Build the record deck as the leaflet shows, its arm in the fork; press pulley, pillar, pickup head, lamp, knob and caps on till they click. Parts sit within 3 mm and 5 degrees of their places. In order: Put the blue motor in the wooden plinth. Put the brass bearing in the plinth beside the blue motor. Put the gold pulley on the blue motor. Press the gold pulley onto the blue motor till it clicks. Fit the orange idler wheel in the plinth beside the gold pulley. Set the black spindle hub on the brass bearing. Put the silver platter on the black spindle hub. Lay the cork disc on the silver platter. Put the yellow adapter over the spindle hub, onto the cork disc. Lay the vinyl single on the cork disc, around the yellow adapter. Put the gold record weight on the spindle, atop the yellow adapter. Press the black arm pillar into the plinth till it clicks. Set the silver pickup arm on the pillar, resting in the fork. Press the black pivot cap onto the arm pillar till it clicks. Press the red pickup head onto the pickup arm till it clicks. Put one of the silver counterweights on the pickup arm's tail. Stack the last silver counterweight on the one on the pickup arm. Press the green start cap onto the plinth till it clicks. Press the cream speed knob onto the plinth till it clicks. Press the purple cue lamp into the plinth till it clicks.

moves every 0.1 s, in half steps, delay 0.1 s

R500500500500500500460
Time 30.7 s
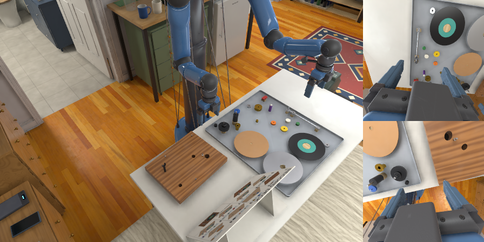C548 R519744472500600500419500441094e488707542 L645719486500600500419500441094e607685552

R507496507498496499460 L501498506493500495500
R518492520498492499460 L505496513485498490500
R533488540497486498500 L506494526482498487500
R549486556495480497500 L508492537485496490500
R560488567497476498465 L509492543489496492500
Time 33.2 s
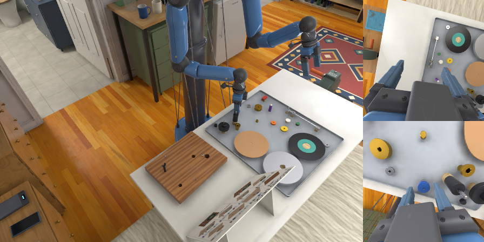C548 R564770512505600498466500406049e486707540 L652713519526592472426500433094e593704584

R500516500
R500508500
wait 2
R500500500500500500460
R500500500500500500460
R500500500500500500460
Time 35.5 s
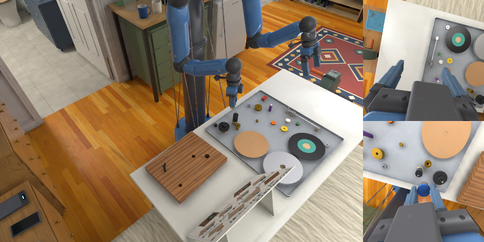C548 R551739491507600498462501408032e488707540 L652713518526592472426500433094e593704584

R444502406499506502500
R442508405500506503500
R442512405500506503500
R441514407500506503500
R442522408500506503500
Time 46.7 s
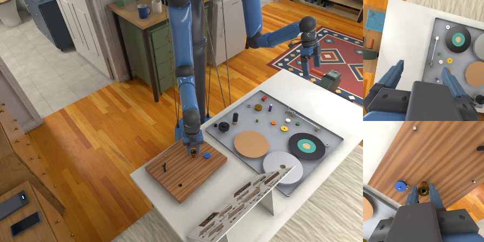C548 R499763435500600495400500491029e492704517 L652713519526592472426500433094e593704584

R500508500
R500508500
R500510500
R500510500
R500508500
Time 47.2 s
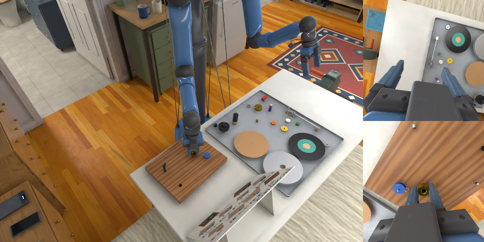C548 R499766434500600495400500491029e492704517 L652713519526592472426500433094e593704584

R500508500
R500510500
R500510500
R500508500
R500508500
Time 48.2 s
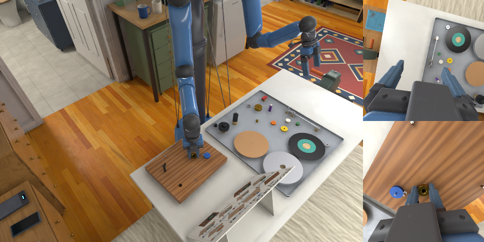C548 R498770434501600495400500491029e492704517 L652713519526592471426500433094e593704584

R500502500500500500511
R500500500
R500498500
hold
hold
R500494503
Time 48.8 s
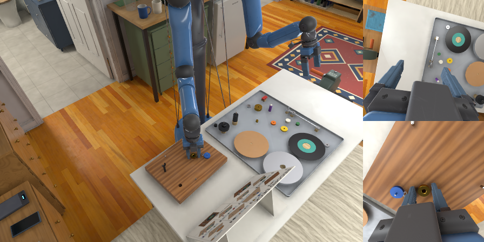C548 R499770434501600495400500491040e492704517 L652713518526592472426500433094e593704584

R500480500
R503464502
R520450514500494500500
R539446528500486500500
R562460544500478500500
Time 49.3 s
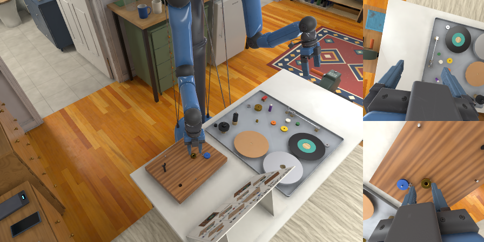C548 R502761436501600494401500488040e492705519 L652713518526592472426500433094e593704584

R579478555500474500500
R585490560502472501500
R588496559503472500500
R588502559501472498500
R588508559501470498500
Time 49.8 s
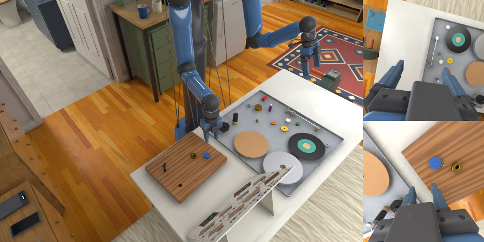C548 R523756451501600495407500464040e494706528 L652713519526592472426500433094e593704584

R588510559501470498500
R587510561501472498500
R587512561501472498500
R587514561500470500500
R588516559500470500500
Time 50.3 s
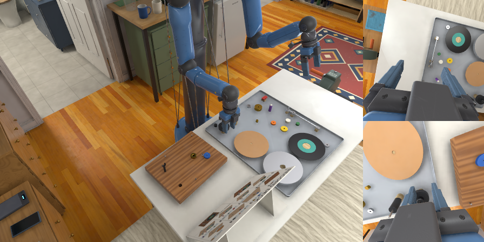C548 R547759467503600496420500440040e495707532 L652713519526592472426500433094e593704584

R586516558501472498500
R586520558501472498500
R586522558501472498500
R586526558501472498500
R585528557501472498500
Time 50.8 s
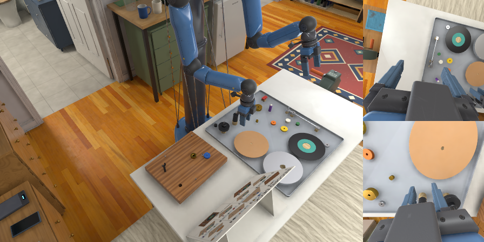C548 R570764483504600497439499421040e501706531 L652713518526592472426500433094e593704584

R577528554501474498500
R567526547501478498500
R552522534501484498500
R537514524501488498500
R520506514
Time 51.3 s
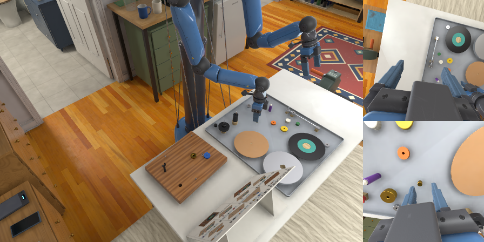C548 R588771495504600498456500410040e512704529 L652713519526592472426500433094e593704584

hold
hold
hold
R498510499500498500490
R497520500
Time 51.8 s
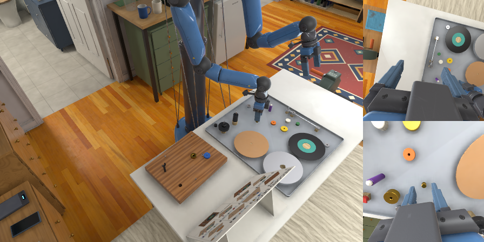C548 R590772496505600498458500409040e514703529 L652713519526592472426500433094e593704584

R499526502
R500528500
R500522500
R500516500
hold
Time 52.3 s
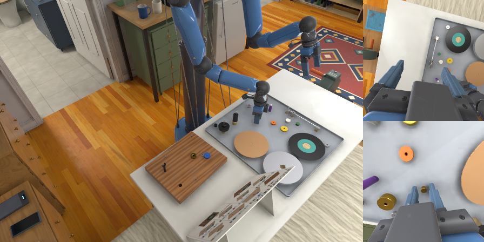C548 R590778497505600498458500409030e515703528 L652713519526592472426500433094e593704584

hold
R500498500498500499500
R500500500
hold
R500500500500500500471
hold
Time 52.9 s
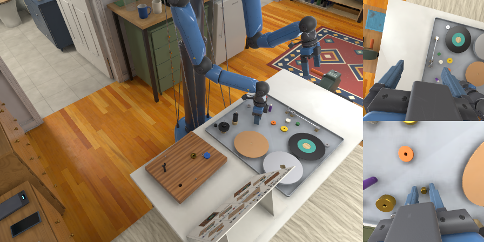C548 R590779497505600498458500409030e515703528 L652713519526592472426500433094e593704584

hold
hold
hold
hold
R500496500
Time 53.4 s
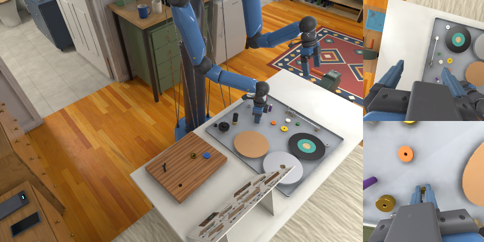C548 R590779496505600498458500409013e515703528 L652713519526592472426500433094e593704584

R498482499
R492468494
R470464477500498500500
R447468458500496500500
R433474443500496500500
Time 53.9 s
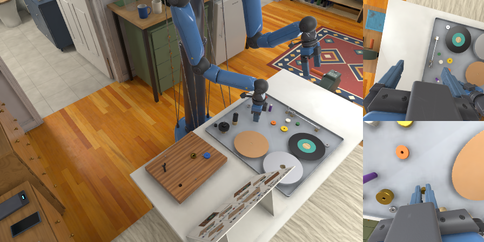C548 R585773493506600498459500409013e512704529 L652713519526592472426500433094e593704584

R424480437499496502500
R421484435500496503500
R422484433499494502500
R424484434499494502500
R423484436499496502500
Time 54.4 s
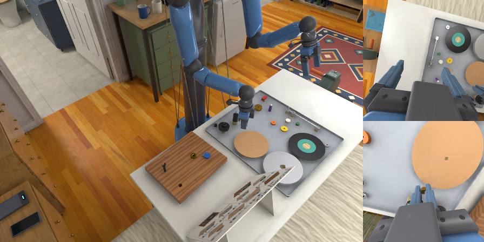C548 R565767475506600498464500407013e502706529 L652713518526592472426500433094e593704584

R421484435499496502500
R421482435499494502500
R422482433499494502500
R422482433500494500500
R424484434
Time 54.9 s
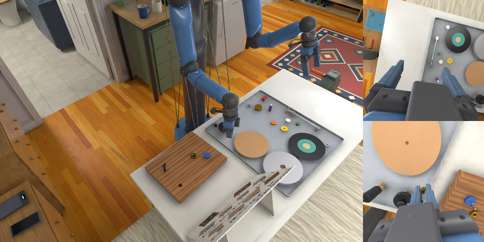C548 R543763458505600498468500405013e498706527 L652713519526592471426500433094e593704584

R424484434499496502500
R422484433499494502500
R424484434499494502500
R431492439499496502500
R439502447499496502500
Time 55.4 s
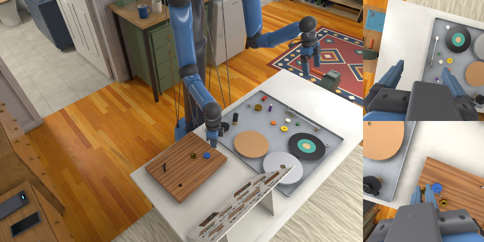C548 R522759440506600499473500404013e496705518 L652713519526592472426500433094e593704584

R461518468
R486528488
R498520499
hold
hold
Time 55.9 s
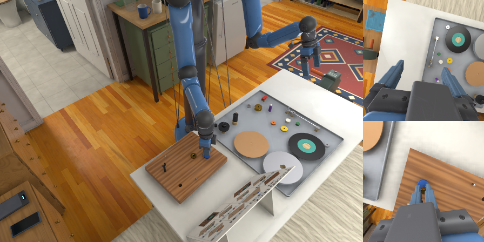C548 R515763434505600498474500403013e495703513 L652713518526592472426500433094e593704584

hold
hold
R499502502
R500504503
R500506503
R500508500
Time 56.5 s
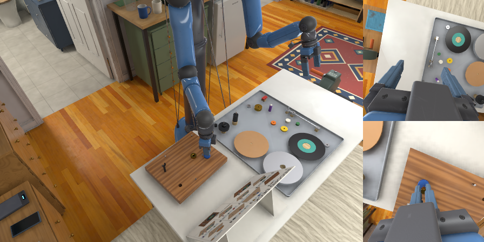C548 R515763434505600498474500403013e495703514 L652713518526592472426500433094e593704584

R500510500
R500510500
R500510500
R500508500
R500504500
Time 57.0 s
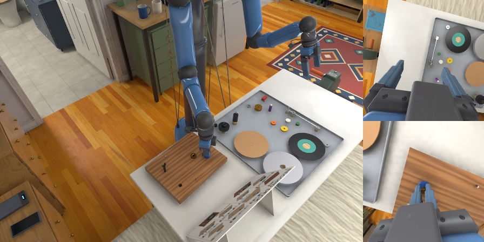C548 R515766434505600498474500403013e495703513 L652713518526592472426500433094e593704584

hold
hold
hold
R500504500
R500508500
R500510500
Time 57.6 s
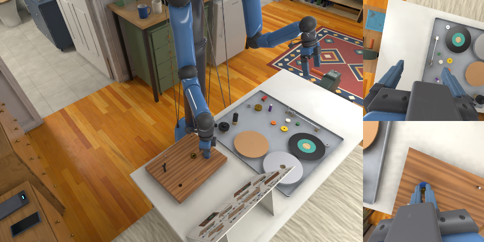C548 R515767434505600498474500403013e495703513 L652713519526592472426500433094e593704584

R499514502
R499518502
R499522502
R499524502
R499524502
